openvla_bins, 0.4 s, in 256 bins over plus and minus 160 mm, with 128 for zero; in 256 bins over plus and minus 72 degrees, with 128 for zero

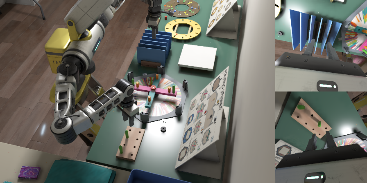R -41 133 1450, 5 71 71, -64 -52 56, 32. L 98 -319 1802, 5 71 70, -27 69 -67, 41. Base. Camera 1227, -5 -71 -70

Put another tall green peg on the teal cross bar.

121 145 133 127 125 125 74 128 128 128 128 128 128 96 128 128 128
